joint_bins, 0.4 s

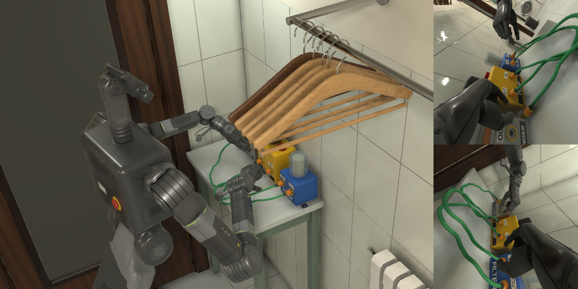R joints 21 26 -48 113 8 -46 -6, 465 -22 909, 60 0 -80, 44 84 33, 19, tips 15 23 124, 15 71 125, 6 44 74, -10 40 66, -21 39 60. L joints 41 33 -34 65 98 -58 -98, 587 201 894, 46 -24 -85, -4 96 -29, 10, tips 15 -29 124, 15 -65 125, 6 -44 74, -10 -40 66, -21 -39 59. Torso joints 371. Base. Camera -486 -1259 2163, 45 70 -56, 80 -59 -10

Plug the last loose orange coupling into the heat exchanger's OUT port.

128 128 128 128 128 128 128 52 128 128 128 128 128 128 128 128 128 128 128 128 128 128 128 124 121 128 123 128 135 133 26 128 128 128 128 128 128 128 128 128 128 128 128 128 128 128 128 128 128 128
